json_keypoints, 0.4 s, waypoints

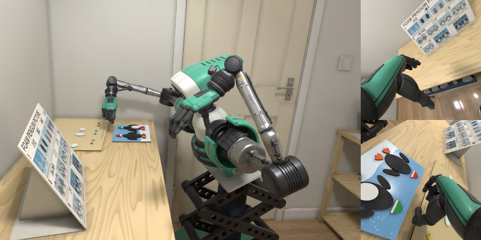R 474 -458 52, -3 -4 -100, 20 98 -5, 27, tips 16 18 106, 16 76 108, 7 44 74, -10 40 66, -22 40 59. L 338 330 273, 1 0 -100, -100 1 -1, 96, tips 15 12 123, 21 -106 124, 4 -106 125, -13 -107 122, -28 -104 102. Base. Camera 648 1100 561, -32 -90 -29, -95 31 7
{"right": {"points": [476.9, -453.1, 171.7, 468.9, -481.6, 53.0, 478.2, -435.2, 50.7], "thumb": [16.3, 17.7, 106.3], "index": [16.1, 76.3, 107.6], "middle": [6.5, 43.8, 73.9], "ring": [-9.9, 40.2, 65.9], "little": [-21.6, 39.5, 59.4]}, "left": {"points": [337.0, 330.5, 392.9, 280.4, 330.8, 272.2, 396.4, 330.1, 273.5], "thumb": [15.1, 12.0, 123.1], "index": [21.1, -105.7, 124.2], "middle": [4.0, -106.2, 125.3], "ring": [-12.5, -106.9, 121.5], "little": [-28.1, -104.4, 102.2]}, "base": [0.0, 0.0, 0.000]}

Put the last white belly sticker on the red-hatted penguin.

{"right": {"points": [629.7, -413.0, 159.0, 623.2, -437.1, 39.3, 634.1, -390.9, 38.8], "thumb": [16.2, 17.3, 106.6], "index": [15.8, 77.0, 108.1], "middle": [6.5, 43.8, 74.0], "ring": [-9.9, 40.2, 66.1], "little": [-21.4, 39.5, 59.5]}, "left": {"points": [337.3, 330.7, 392.6, 280.5, 330.9, 272.1, 396.5, 330.2, 273.2]}, "base": [-0.1, 0.2, 0.000]}
